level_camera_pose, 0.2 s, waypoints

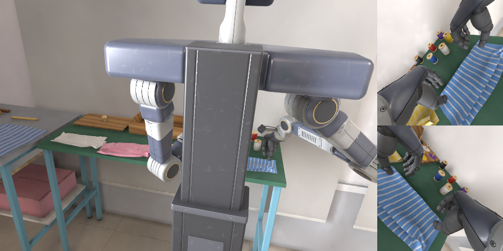R 373 596 1066, 0 100 0, -12 0 99, 27, tips 15 26 125, 21 68 125, 4 68 126, -13 68 121, -28 70 110. L 208 596 1092, 0 100 -1, -54 -1 -84, 26, tips 15 -26 124, 21 -68 126, 4 -67 125, -13 -68 122, -27 -70 109. Base. Camera 631, 1 40 92, 100 -4 0
R593649517500600500488500599027t500500500i500500500m500500500r500500500l500500500 L552649523500600499446499416026t500500500i500500500m500500500r500500500l500500500 B500500500

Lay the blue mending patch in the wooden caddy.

R593652517500600500488500599027 L552652524500600500446500416027
